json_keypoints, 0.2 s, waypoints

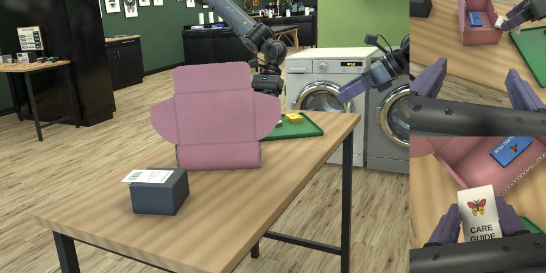R 402 -196 128, 56 -6 -83, -10 -100 0, 57. L 440 76 208, 19 -82 -54, -98 -20 -4, 94. Base. Camera 1542 353 460, -79 -53 -30, -53 84 -9
{"right": {"points": [334.7, -188.6, 227.9, 405.3, -157.3, 128.3, 397.7, -233.9, 128.6]}, "left": {"points": [417.5, 174.6, 272.6, 384.2, 65.1, 205.1, 495.9, 87.3, 210.2]}, "base": [0.0, 0.0, 0.000]}

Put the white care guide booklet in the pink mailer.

{"right": {"points": [392.4, -213.1, 227.1, 453.6, -169.0, 127.6, 463.6, -237.1, 127.3]}, "left": {"points": [417.4, 174.6, 272.5, 384.0, 65.2, 204.9, 495.7, 87.4, 209.9]}}
